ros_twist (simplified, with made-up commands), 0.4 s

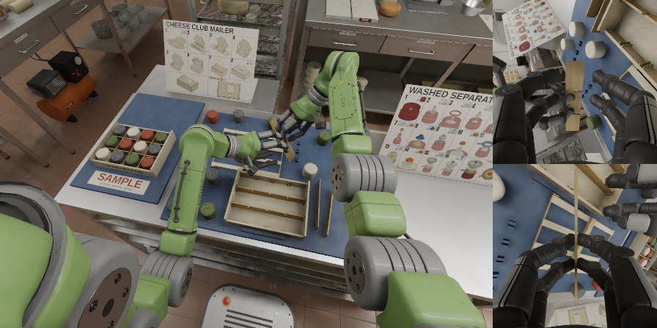R 610 -5 164, -24 43 -87, -44 75 50, 0, tips 18 -4 146, 18 8 146, -18 7 146, -18 -5 145. L 527 11 181, 43 -75 -50, -25 43 -87, 42, tips 18 29 147, 18 -29 147, -18 -29 147, -18 29 146. Base. Head 12 56. Camera 104 15 731, 54 12 -83, 21 -98 0

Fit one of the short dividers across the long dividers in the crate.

right_twist: {linear: {x: -0.001, y: 0.000, z: 0.030}, angular: {x: 0.00, y: 0.00, z: 0.00}}
right_gripper: {position: 0.000}
right_thumb: {thumb_x: 0.000, thumb_y: 0.000, thumb_z: 0.000}
right_index: {index_x: 0.000, index_y: 0.000, index_z: 0.000}
right_middle: {middle_x: 0.000, middle_y: 0.000, middle_z: 0.000}
right_ring: {ring_x: 0.000, ring_y: 0.000, ring_z: 0.000}
left_twist: {linear: {x: 0.000, y: 0.000, z: 0.029}, angular: {x: 0.00, y: 0.00, z: 0.00}}
left_gripper: {position: 0.042}
left_thumb: {thumb_x: 0.000, thumb_y: 0.000, thumb_z: 0.000}
left_index: {index_x: 0.000, index_y: 0.000, index_z: 0.000}
left_middle: {middle_x: 0.000, middle_y: 0.000, middle_z: 0.000}
left_ring: {ring_x: 0.000, ring_y: 0.000, ring_z: 0.000}
cmd_vel: {linear: {x: 0.000, y: 0.000}, angular: {z: 0.000}}
head: {pan: 0.00, tilt: 0.00}
